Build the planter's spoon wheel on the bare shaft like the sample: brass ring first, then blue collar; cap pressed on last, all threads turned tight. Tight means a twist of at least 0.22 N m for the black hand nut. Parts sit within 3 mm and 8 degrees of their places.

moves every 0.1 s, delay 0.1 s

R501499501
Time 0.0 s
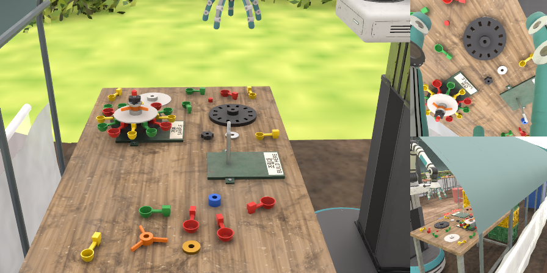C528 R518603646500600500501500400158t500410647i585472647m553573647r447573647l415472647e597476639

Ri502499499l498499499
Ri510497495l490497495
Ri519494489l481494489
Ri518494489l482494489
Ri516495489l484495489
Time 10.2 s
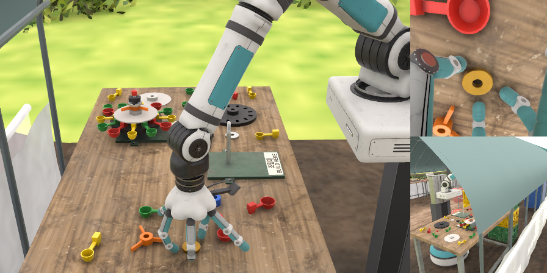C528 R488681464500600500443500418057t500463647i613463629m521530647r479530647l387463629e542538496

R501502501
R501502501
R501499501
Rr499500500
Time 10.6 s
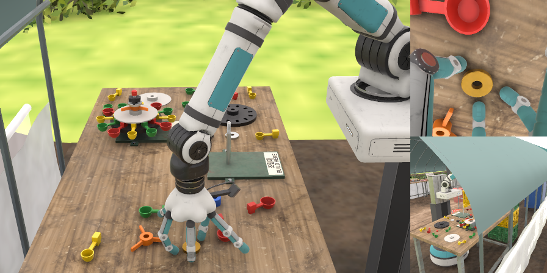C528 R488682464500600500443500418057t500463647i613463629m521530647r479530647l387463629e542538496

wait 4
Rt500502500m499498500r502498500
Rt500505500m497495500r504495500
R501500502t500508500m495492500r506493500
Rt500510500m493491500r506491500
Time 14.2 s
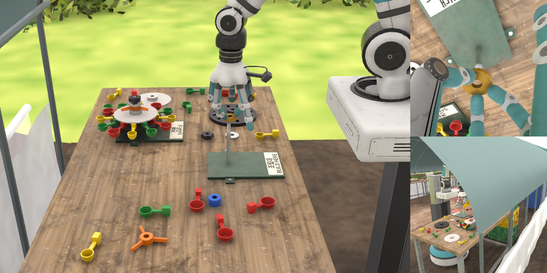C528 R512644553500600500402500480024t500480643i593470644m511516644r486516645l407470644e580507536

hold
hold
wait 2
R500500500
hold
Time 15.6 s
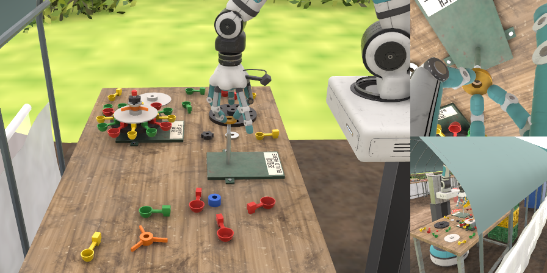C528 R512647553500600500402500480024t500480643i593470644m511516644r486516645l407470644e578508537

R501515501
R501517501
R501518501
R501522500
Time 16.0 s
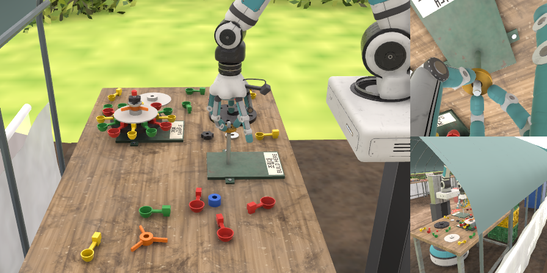C528 R512654553500600500402500480024t500480643i593470644m511516644r486516645l407470644e572510538

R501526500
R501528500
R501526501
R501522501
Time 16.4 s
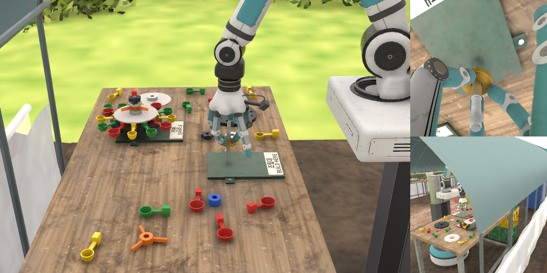C528 R512666553500600500402500480024t500480643i593470644m511516644r486516645l407470644e562515541

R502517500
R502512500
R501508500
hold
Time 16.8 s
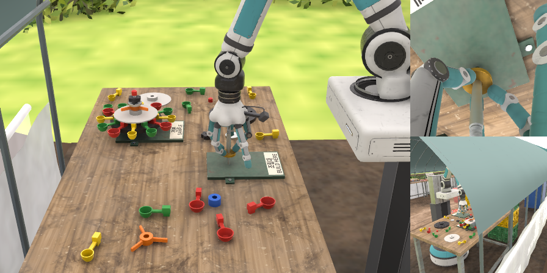C528 R512672553500600500402500480024t500481643i593470644m511516644r486515645l407470644e556518542

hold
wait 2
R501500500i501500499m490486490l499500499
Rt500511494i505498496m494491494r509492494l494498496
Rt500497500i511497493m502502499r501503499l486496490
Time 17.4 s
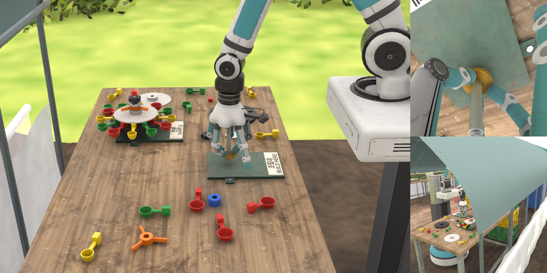C528 R512672553500600500402500480024t500481643i593470644m511516644r485516645l407470644e556518542

Rt500487503i513496491m508510502r495511502l484495489
Rt500484503i513496490m509512502r494513502l488496491
R501499501t500488503i510497491m508510503l492497493
R501494501m504505501r497505501
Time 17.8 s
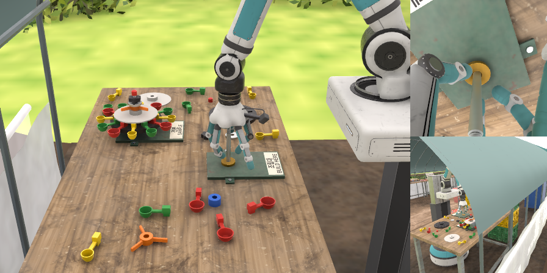C528 R512672552500600500402500480047t500468646i607465634m518525646r482525646l391465633e556518542

R501488501r499501500l497499497
R501480500
R501475500t500501500i501500500
R501471500i500500501
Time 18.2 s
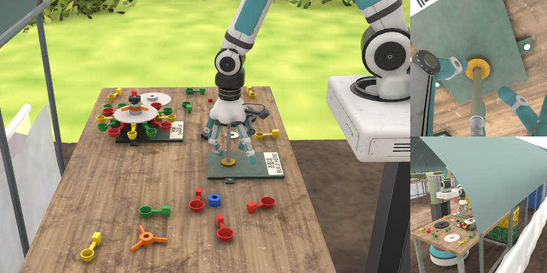C528 R512666553500600500402500480053t500465647i612464629m520528646r480528646l388463629e562514540

R501469501i500499500
R501469501i499500500
R501470500500499500500
R500473496500494500500i503499497
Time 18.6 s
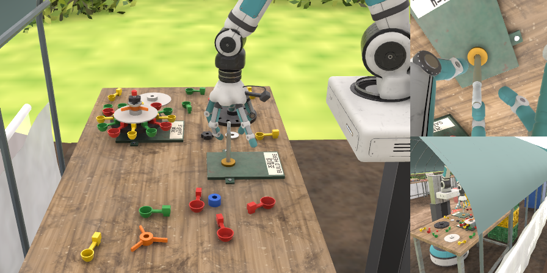C528 R512653553500600500402500480052t500466647i610464631m520528646r480528646l387463629e574509538

R498477490500488499500i504499496
R496485481500478499500i504499496
R494493472499469500500
R493503467499463500500i502499498
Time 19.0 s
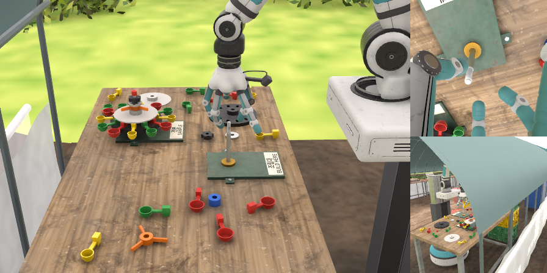C528 R511645547500600500410501457052t500466647i610464632m520528646r480528646l387463629e578507534

R493512465500461500500
R493521465500460500500
R493527465499460500500i503499497
R493530465499460500500
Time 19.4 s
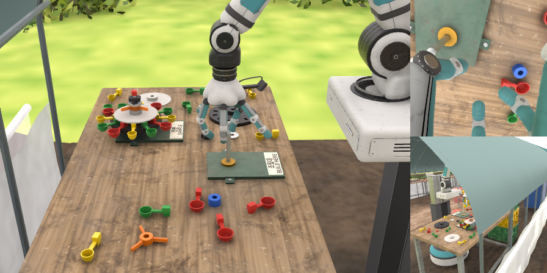C528 R507652532501600501448501415052t500466647i611464631m520528646r480528646l387463629e569510530

R493532465499460501500
R493532465499461501500
R493531466500462500500
R494528471500468500500
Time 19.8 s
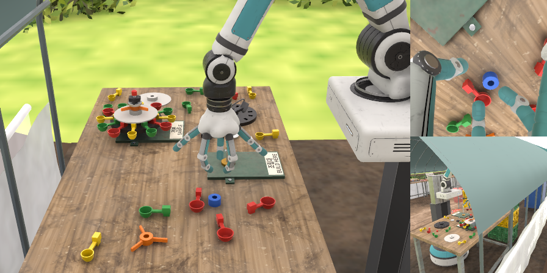C528 R504666516501600500504500400052t500466647i611464631m520528646r480528646l387463629e556518523

R496525478499475501500
R499518487499484501500
R500511495499493500500
R500505499499498500500
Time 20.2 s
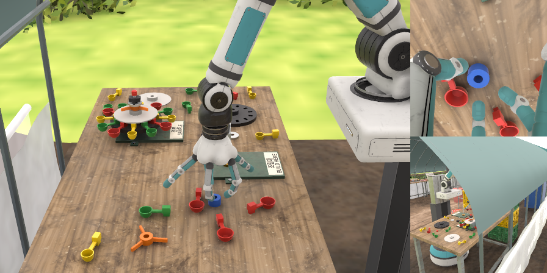C528 R502675508500600501536500407052t500466647i611464631m520528646r480528646l387463629e549523518

hold
hold
hold
hold
R502505502t500502500m499499500r501499500
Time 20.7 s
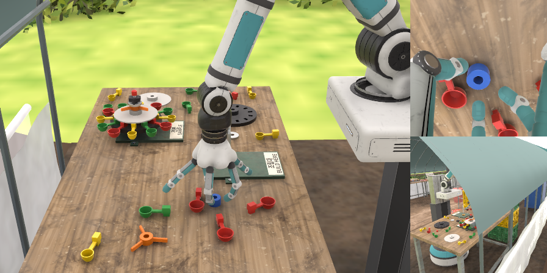C528 R502676507500600500536500407052t500466647i611464631m520528646r480528646l387463629e548524518

R502510502t500505500m497496500r503496500
R501511502t500508500m495493500r505493500
R501507501t500510500m494492500r506492500
Rt500510500m493491500r507491500
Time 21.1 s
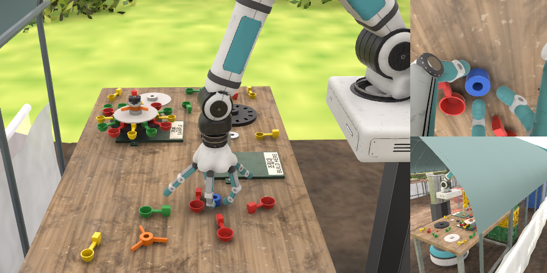C528 R502680508501600500536500407041t500473647i611464631m517524647r483523647l387463629e545526518

R501500501t500505500m497496500r503496500
Rt500504500m497496500r503496500
R501498501t500504498i502500498m498498498r502497498
R501492502t500510495i499500501m495493496r505493496l504501504
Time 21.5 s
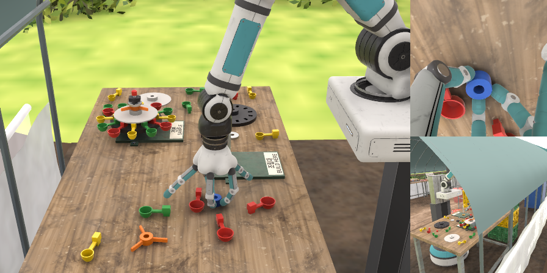C528 R502681508500600500536500407028t500479647i611464631m513518647r487518647l387463629e545526518

R502485504500501500500t500514492i496501504m493490494r508489493l506502505
R503477512500504500500i494502505m493490494l506502505
R505470520500507500500t500514492i493503506r508489493l506502505
R506464529500509500500t500514492i494502505m492489493r508488493l506502505
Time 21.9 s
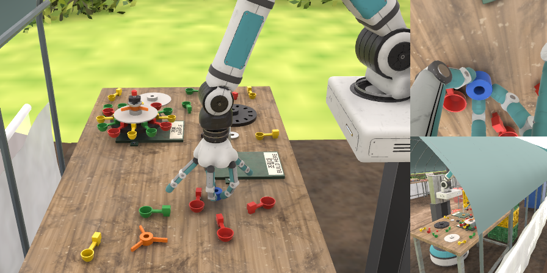C528 R503673511500600500533500405025t500481646i606465635m513517646r488517646l393465634e552520522

R508461534500511500500t500515492i494502504l506502505
R509460537500513500500i496501502m491489493l506502504
R509460537501513500500i498501501r509488493l506502504
R509463537501513500500i495501503l505502503
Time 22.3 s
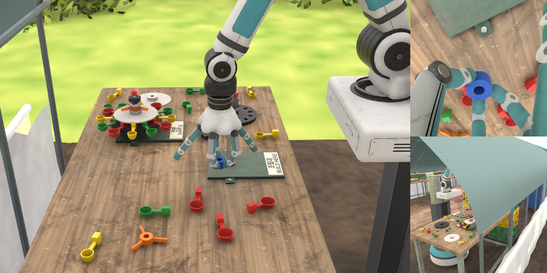C528 R506657525500600500516500401025t500481646i599468640m512517646r488517646l400467640e568511529

R508467536500514500500i493502504l505502503
R508473536500514499500
R508479536500513499500l504501502
R508488535501513500500i497501501l504501502
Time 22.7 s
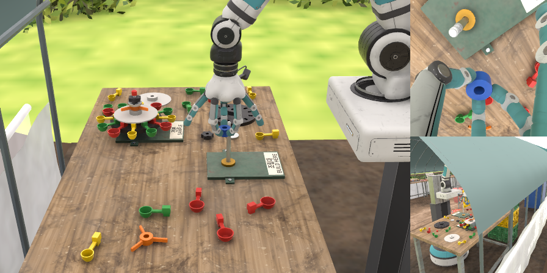C528 R509644540500600500496500400025t500481646i593470643m512517646r488517646l405469643e579507534

R508496532501512500500
R505500524501509500500i497501501l503501501
R503502516500506500500
R502502507l502501501
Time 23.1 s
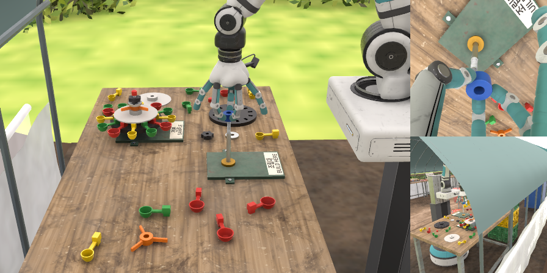C528 R512643552500600500481500402025t500481646i590471644m512517646r488517646l409471645e581507536

hold
R501499500501500500500
hold
hold
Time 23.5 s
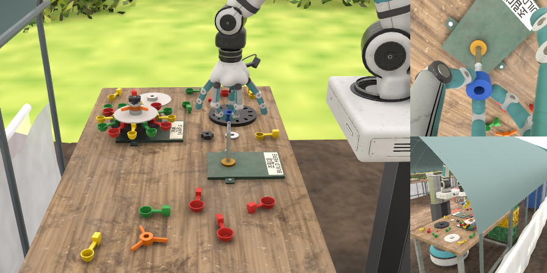C528 R512643553500600500479500402025t500481646i589471645m512517646r488517646l411471645e581507536

R501502501
R501504502
R501507502
R501509501
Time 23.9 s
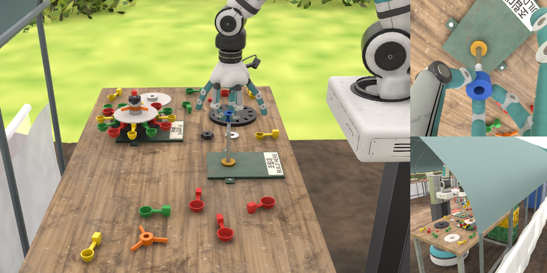C528 R512644553500600500479500402025t500481646i589471645m512517646r488517646l411471645e579507537

R501513500
R500516500
R501518501
R501519501
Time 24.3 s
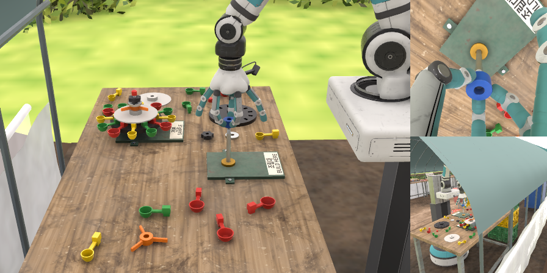C528 R512651553500600500479500402025t500481646i589471645m512517646r488517646l411471645e574509538

R501522501
R501526500
R501528500
R501527500
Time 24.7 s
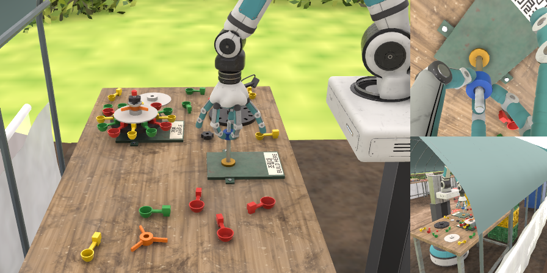C528 R512661553500600500479500402025t500481646i589471645m512517646r488517646l411471645e564513540

R501523501
R501518501t500514492r510488492
R501512501
R501508500
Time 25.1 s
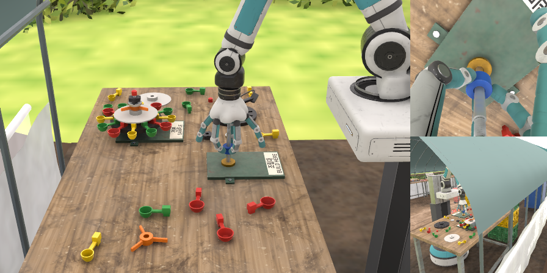C528 R512670553500600500479500402025t500481646i589471645m512517646r488517646l411471645e557517542

hold
hold
hold
R501500501t500507496m495495497r505494496
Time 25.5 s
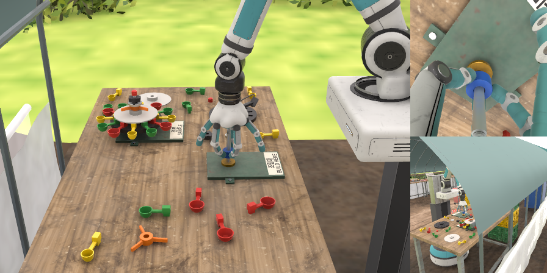C528 R512672553500600500479500402025t500481646i589471645m512517646r488517646l411471645e556518542

Rt500499500m499500500r500499500
Rm500501500r500501500
Rm501501500r500501500
Rt500500499r500501500
